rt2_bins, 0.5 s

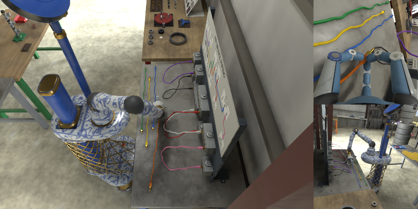R 416 189 50, -7 80 -60, 83 38 40, 9, tips 0 -13 133, 9 5 128, -10 9 133. Base. Camera 475 -745 1305, -4 59 -81, 100 3 -3

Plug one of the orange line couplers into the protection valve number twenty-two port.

0 133 126 171 104 119 66 255 128 127 128 130 129 128 126 130 129 128 128 128
